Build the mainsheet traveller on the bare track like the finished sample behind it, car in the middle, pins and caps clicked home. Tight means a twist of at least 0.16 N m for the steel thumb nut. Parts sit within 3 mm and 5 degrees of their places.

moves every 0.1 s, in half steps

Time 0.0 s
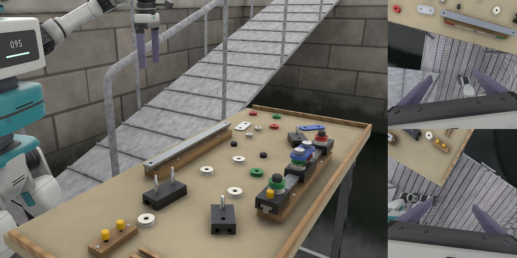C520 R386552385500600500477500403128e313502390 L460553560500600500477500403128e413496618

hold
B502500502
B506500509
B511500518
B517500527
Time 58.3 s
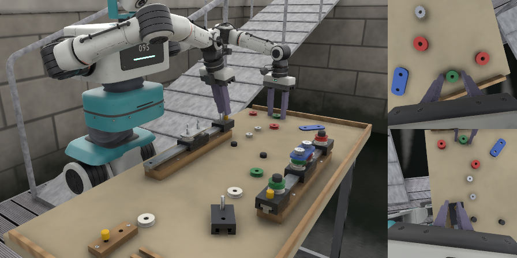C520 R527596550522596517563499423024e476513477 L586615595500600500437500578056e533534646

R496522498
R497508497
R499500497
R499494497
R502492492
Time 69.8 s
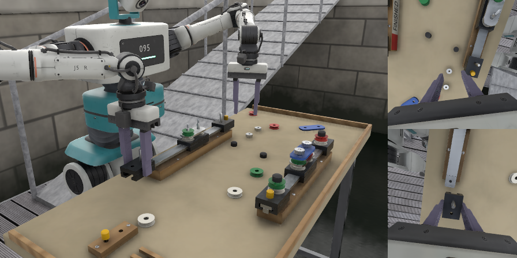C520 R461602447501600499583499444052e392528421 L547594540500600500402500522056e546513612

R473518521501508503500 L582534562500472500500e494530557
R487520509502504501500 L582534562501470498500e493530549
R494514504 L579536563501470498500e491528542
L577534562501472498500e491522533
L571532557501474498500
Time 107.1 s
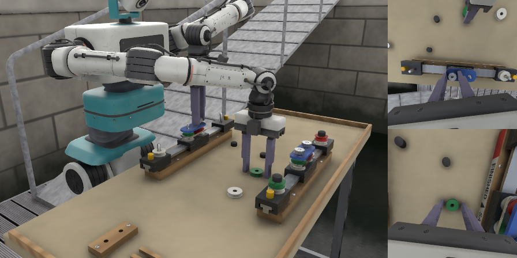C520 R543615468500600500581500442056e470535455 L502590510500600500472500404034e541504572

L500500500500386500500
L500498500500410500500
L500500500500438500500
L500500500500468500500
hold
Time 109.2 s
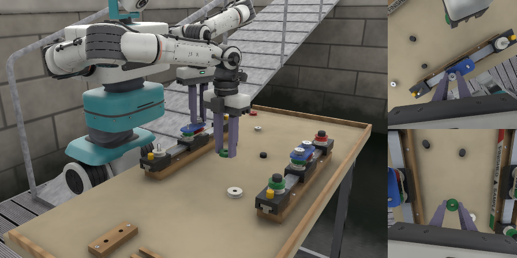C520 R518599469501600499568499427036e453521438 L502590510500600500409500457024e543509572

R393462508503524503500 L500500500500618500500
R394462506501524503500 L500500500500618500500e506522496
R392462505501524503500 L500500500500618500500
R394464506501524503500 L500500500500618500500
R403470506501522503500e426478479 L500500500500616500500e505518498
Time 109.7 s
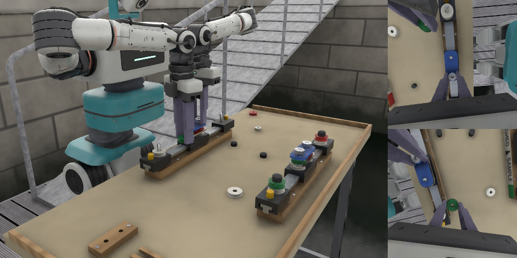C520 R489589471501600500550499413036e431514427 L502590510500600500421500562024e545516571

R414476504501520503500e432484484 L500500500500616500500
R437486504501514503500e453492492 L500500500500618500500
R462494502501510503500 L500500500500618500500
R482498501 L500500500500618500500
L500500500500618500500e502514496
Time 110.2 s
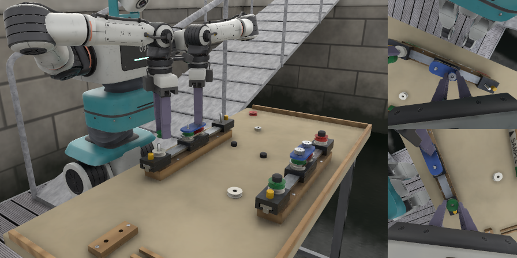C520 R477587472500600500541500409036e419512425 L502590510500600500519500598024e547522571

L500500500500618500500
L500502500500618500500
L500502500500618500500e502514496
L500502500500618500500
L500502500500618500500
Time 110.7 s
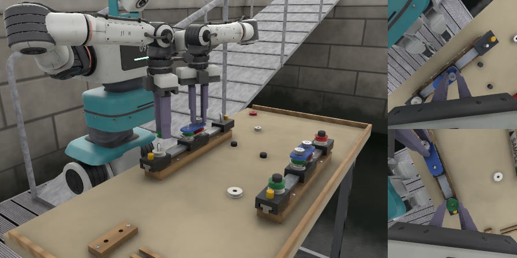C520 R477587472500600500541500409036e419511425 L502590510500600500596500527024e547525570

L500502500500614500500e501512498
L500502500500592500500
L500502500500562500500
L500502500500532500500
hold
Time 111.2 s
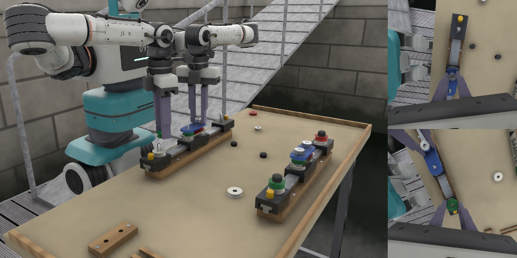C520 R477587472500600500541500409036e419512425 L502590510500600500594500466024e547528570

L500502500500502500500
hold
hold
L500502500500498500510
hold
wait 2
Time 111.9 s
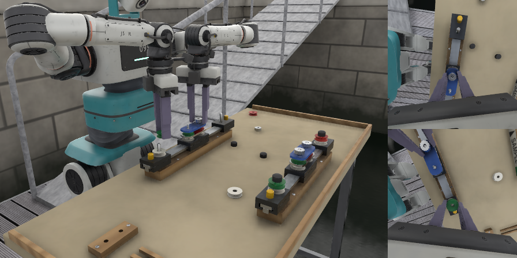C520 R477587472500600500541500409036e419512425 L502590510500600500594500466033e547528570

R498500499 L500500500500492500500
R491504496 L500498500500452500500
R483510494 L500498500500406500500e499488502
R483516494 L500500500500386500500
R486518496 L500500500500384500500e498482504
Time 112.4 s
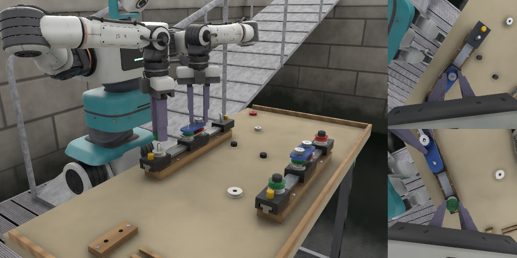C520 R475589471500600500541500409036e416513424 L502590510500600500597500523034e547526570

R495520497499500502500 L500500500500382500500
R498524499 L500500500500382500500
R500526500 L500500500500382500500e496480500
R500528500 L500500500500382500500
R500522500 L500500500500382500500
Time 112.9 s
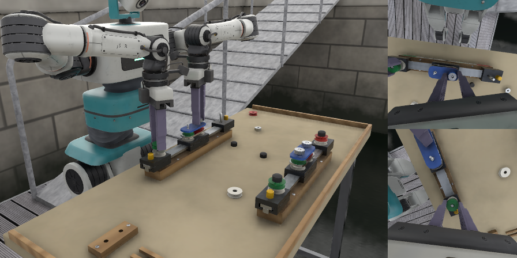C520 R474595470499600500541500409036e417516423 L502590510500600500523500597034e547521571

R500514500 L500500500500382500500e496482500
R500506500 L500500500500382500500
R500502500 L500500500500382500500
L500500500500382500500e493478501
L500500500500384500500
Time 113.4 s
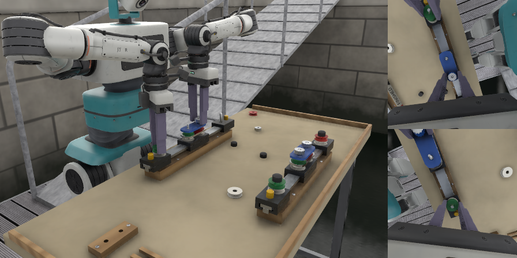C520 R474597470500600500541500409036e417517423 L503590510500600500424500564034e545517571

L498500499500384500500
L500500500502382501500e492476498
L501500498500382500500
L500500500500382500500
L500500500499382502500e489472504
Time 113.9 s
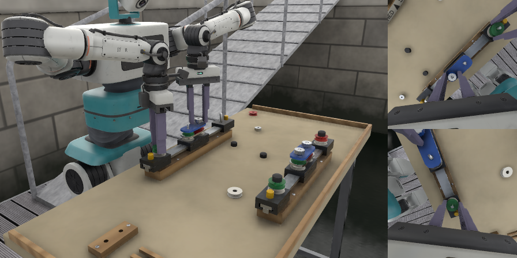C520 R474597470500600500541500409036e417517423 L502590510500600500408500461034e543511571

L500498500500382500500
L500498500500382500500
L500500500500384500500
L500502500500384500500e486470502
L500500500500386500500
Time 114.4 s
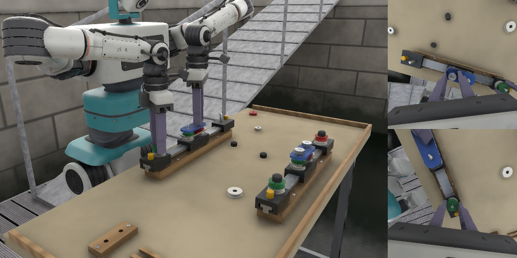C520 R474597470499600500541500409036e417517423 L502590510500600500493500400034e540503571

L500498500500408500500
L500500500500438500500
L502502501500468500500
L500500500
hold
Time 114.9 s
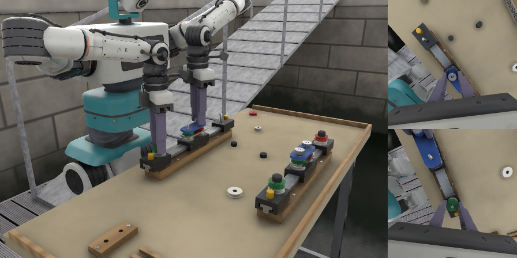C520 R474597470500600500541500409036e417517423 L502590510500600500543500410034e538500572

hold
R500502500500500500520 L500500500500500500466
hold
hold
hold
hold
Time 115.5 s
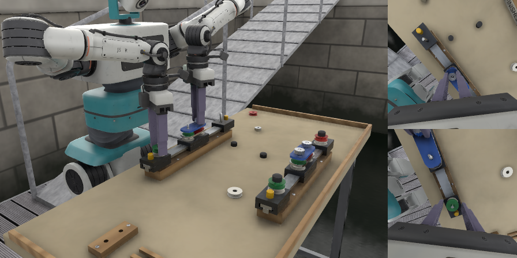C520 R474597470500600500541500409056e417517423 L502590510500600500543500410024e538500572

hold
R500496500 L500500500500508500500
R503480499 L500500500500550500500e506508501
R505464498 L500500500499594502500
R512458492501502498500 L500500500499614502500
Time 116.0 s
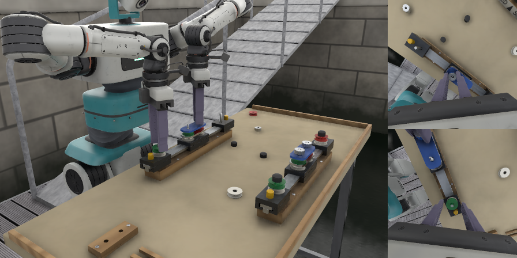C520 R474593470500600500541500409056e417515423 L502590510500600500508500400024e539502572

R525460485501504498500 L500500500500616500500e515528500
R548478472501508498500 L501500498500616500500
R569500461501510498500e532498506 L501500498500618500500e511524501
R584522453502512496500e541506508 L501500498500618500500
R587534450500512496500 L500500500500618500500
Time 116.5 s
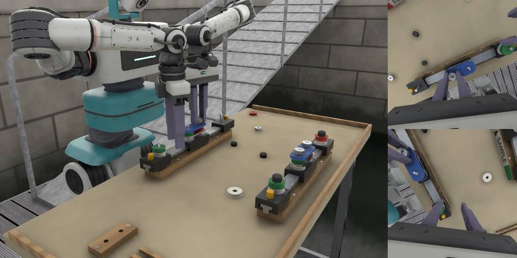C520 R489590462502600501534501406056e422514425 L502590510500600500415500448024e543509572

R588542448500512496500 L500500500500618500500
R590544449501514494500 L500500500500618500500e507522499
R590542449501514494500 L501500498500618500500
R588540448501514494500e554526516 L500500500500618500500e505520498
R582538452499512493500e551522519 L500500500500618500500
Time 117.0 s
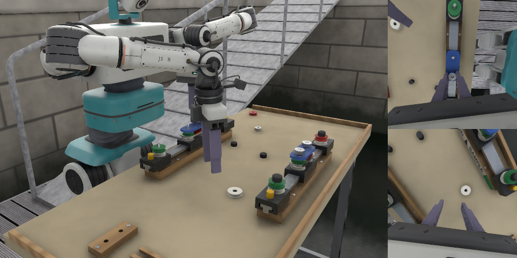C520 R513601448505600502522501403056e437522428 L502590510500600500415500553024e545516571

R570534458498510495500 L500500500500618500500
R551524471500506496500 L500500500500616500500e503516497
R532516484500504496500 L500500500500618500500
R515508491 L500500500500618500500
L500500500500618500500
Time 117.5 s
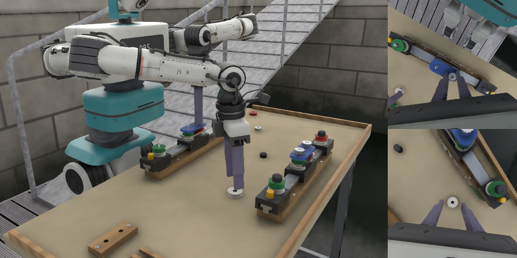C520 R525607441508600502517501401056e445526431 L502590510500600500509500600024e547522571

L500500500500618500500e500512496
L500500500500618500500
L500500500500618500500
L500500500500618500500e500512496
L500500500500618500500
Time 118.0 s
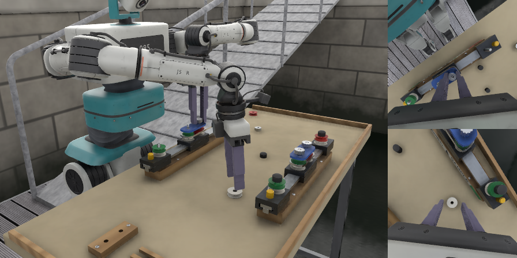C520 R525607441509600502517500401056e445527431 L502590510500600500593500537024e547526570

L500500500500612500500
L500500500500590500500
L500500500500564500500
L500500500500534500500
hold
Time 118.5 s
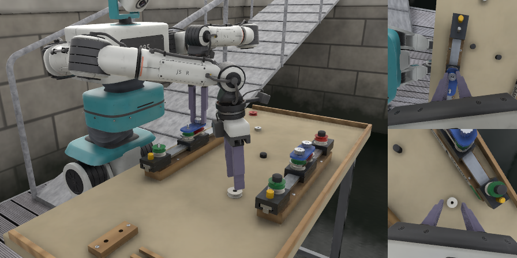C520 R525607441509600502517500401056e445526431 L502590510500600500595500468024e548529570

hold
L500500500500500500510
hold
hold
hold
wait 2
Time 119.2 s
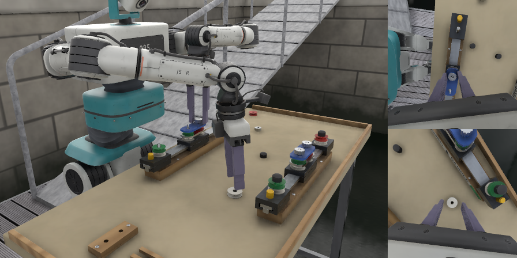C520 R525607441509600502517500401056e445527431 L502590510500600500594500466034e547529570

R500504500 L500500500500492500500e498492499
R500526500 L500500500500450500500e499488502
R500546500 L500500500500406500500
R500542500 L500502500500386500500
R502524501 L500500500500384500500e497482501
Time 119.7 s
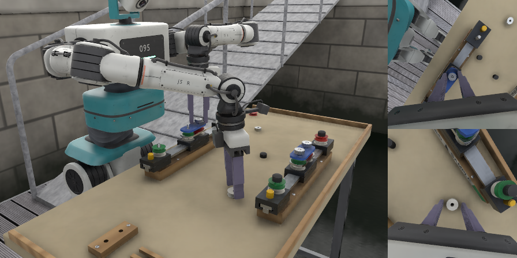C520 R525614441508600502517500401056e446530431 L502591510500600500597500523034e547527570

R500510500 L500500500500384500500
L500500500500382500500
L500500500500382500500e496480500
L500498500500382500500
L500500500500382500500
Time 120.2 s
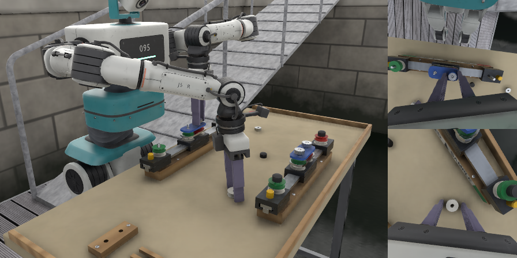C520 R525615441509600502517500401056e446531431 L502590510500600500524500597034e547522571

L500500500500382500500
L500500500500382500500e494478499
L500500500500382500500
L500500500500382500500
L500500500500384500500e495478502
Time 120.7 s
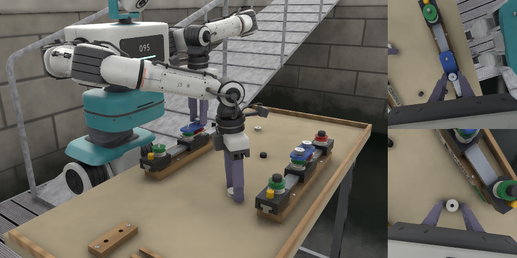C520 R525615441509600502517500401056e446531431 L502591510500600500424500565034e546517571

L500500500500384500500
L500500500500382500500
L500500500499382502500e492476503
L500500500499382502500
L500498500500382500500
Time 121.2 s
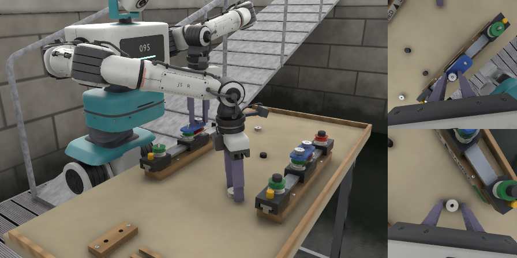C520 R525615441509600502517500401056e446531431 L502591510500600500408500461034e544511572

L500500500500382500500e489474499
L500500500500382500500
L500500500500382500500e487472500
L500500500499382502500
L500500500499388502500e486472502
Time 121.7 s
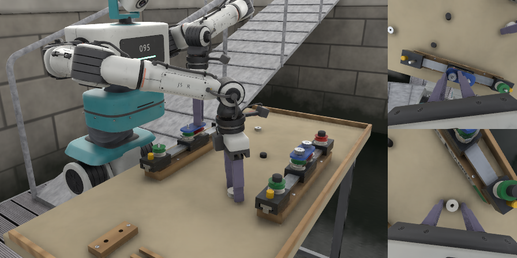C520 R525615441509600502517500401056e446531431 L503591510500600500494500400034e540504572

L500500500500410500500
L500498500500438500500
L500500500500468500500
L500500500
L500500500500498500500
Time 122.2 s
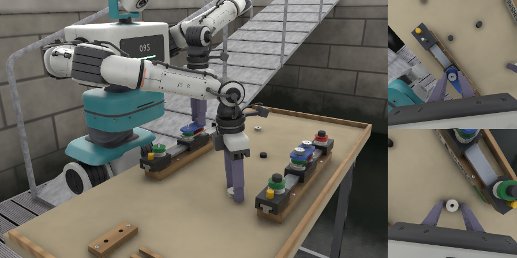C520 R525615441509600502517500401056e446531431 L503591510500600500542500409034e538500572

hold
L500500500
L500500500500502500467
hold
hold
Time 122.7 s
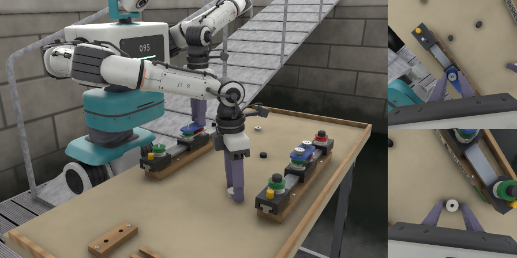C520 R525615441509600502517500401056e446531431 L502591510500600500542500409030e538500572

hold
hold
hold
L500500500500508500500
L500500500500548500500
L500500500500592500500e513522501
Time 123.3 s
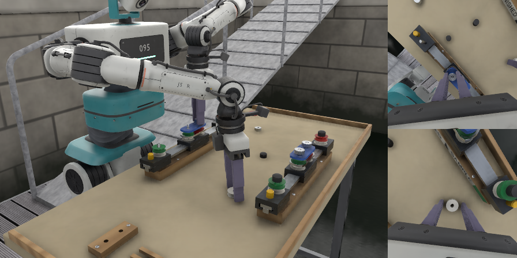C520 R525615441509600502517500401056e446531431 L502591510500600500528500404024e539501572

L500500500500614500500
L500500500500618500500
L500500500500618500500e512526499
L500500500500618500500
L500500500500618500500
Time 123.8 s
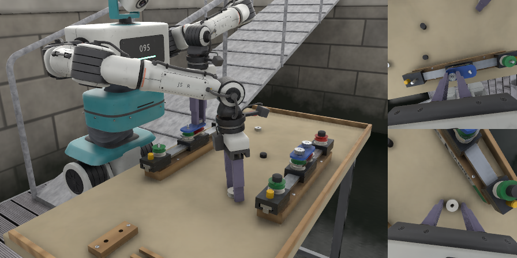C520 R525615441509600502517500401056e446531431 L502591510500600500428500431024e543509572

L500500500500618500500e508524497
L500500500500616500500
L500500500500616500500
L500500500500618500500e505520498
L500500500500618500500
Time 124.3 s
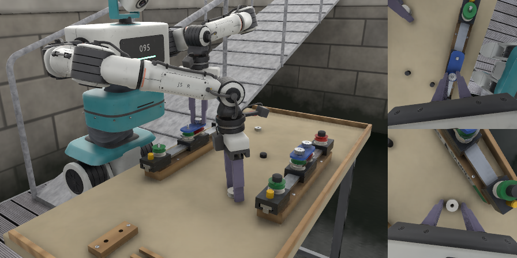C520 R525615441509600502517500401056e446531431 L502591510500600500405500533024e545516571

L500500500500618500500
L500500500500618500500e503516497
L500500500500618500500
L500500500500618500500
L500500500500618500500e502514496
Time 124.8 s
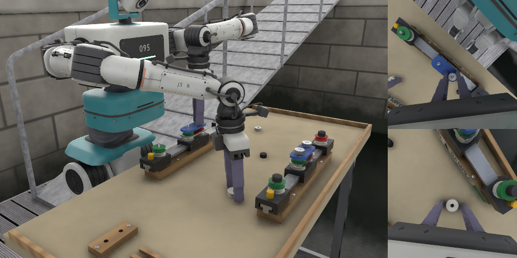C520 R525615441509600502517500401056e446531431 L502591510500600500487500599024e546521571

L500500500500618500500
L500500500500618500500
L501500498500618500500
L501500498500618500500e503514499
L501500498500618500500
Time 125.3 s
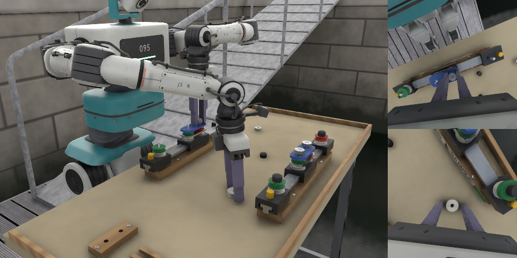C520 R525615441509600502517500401056e446531431 L502591510500600500583500556024e547526570

L500500500498618499500e502510501
L500502500498612499500
L501500498500590500500
L501500498500564500500
L501500498500534500500
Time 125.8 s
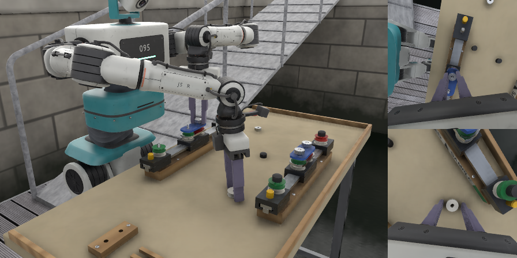C520 R525615441509600502517500401056e446531431 L502591510500600500596500470024e547529570

hold
hold
L500502500498500499510
hold
hold
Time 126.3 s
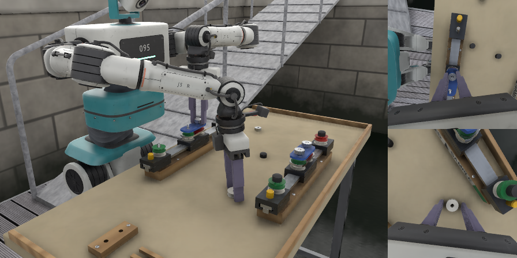C520 R525615441509600502517500401056e446531431 L502591510500600500594500465024e548529570

hold
hold
hold
L500498500500492500500
L500498500500454500500e498490499
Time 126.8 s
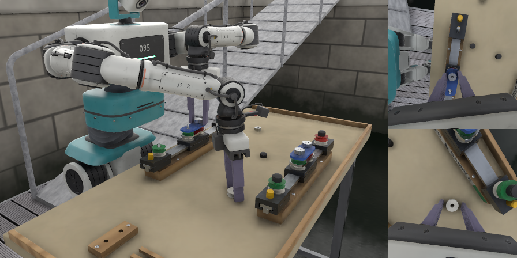C520 R525615441509600502517500401056e446531431 L502591510500600500595500468034e548529570

L500500500500414500500
L500500500500394500500e496484498
L500500500500390500500
L500500500500390500500
L500500500500390500500e497484501
